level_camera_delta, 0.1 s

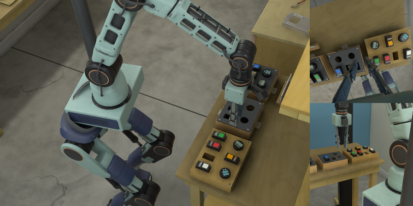R 175 1061 801, 0 100 0, -48 0 -88, 31. Camera 1165, -7 77 64, 100 9 0

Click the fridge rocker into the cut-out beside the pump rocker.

R491500454500500500500
